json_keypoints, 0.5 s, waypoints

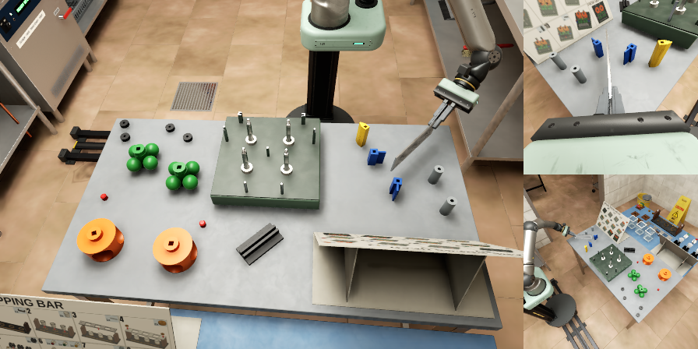R 603 301 96, 60 -55 -58, -67 -74 -1, 3. Base. Camera 1370 -77 912, -56 -11 -82, -10 99 -7
{"arm": {"points": [531.2, 366.1, 166.6, 611.2, 309.4, 96.4, 595.4, 292.1, 96.3]}, "base": [0.0, 0.0, 0.000]}

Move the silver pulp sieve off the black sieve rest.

{"arm": {"points": [510.9, 393.5, 137.5, 590.1, 336.0, 67.4, 576.7, 321.1, 67.4]}, "base": [0.0, 0.6, 0.000]}
